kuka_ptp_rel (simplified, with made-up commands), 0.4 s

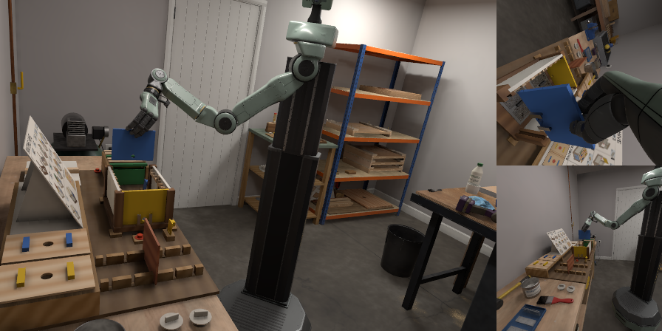R joints 71 42 79 49 -106 -112, 439 -562 317, 41 -38 -83, 65 76 -4, 4, tips 20 43 148, 27 67 150, 5 65 150, -16 60 145. Torso joints 826. Base. Camera 1653 257 679, -92 -25 -29, -31 94 15

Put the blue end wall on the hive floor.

PTP_REL {A1 0.84, A2 0.23, A3 -3.56, A4 0.24, A5 1.13, A6 -4.01}
GRIP(0.0)
